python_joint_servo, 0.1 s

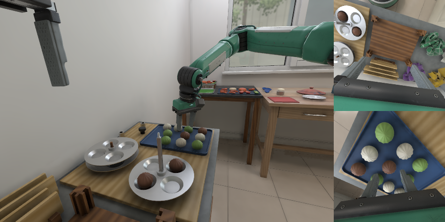R joints 108 52 -124 113 -97 70 -73, 551 -299 897, 12 -12 -99, 71 70 0, 52. L joints 113 36 -97 85 -72 99 -131, 639 205 1152, 0 0 -100, 0 100 0, 110. Torso joints 612. Base. Camera 449 302 1164, 27 -91 -31, -96 -27 -5
right.servo_j([1.886, 0.902, -2.159, 1.978, -1.699, 1.229, -1.274])
right.gripper.move(0.052)
left.servo_j([1.972, 0.625, -1.686, 1.478, -1.261, 1.721, -2.283])
left.gripper.move(0.110)
torso.move(0.612)
base.move(0.000, 0.000, 0.000)

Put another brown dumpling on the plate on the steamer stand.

right.servo_j([1.877, 0.900, -2.161, 1.975, -1.708, 1.222, -1.271])
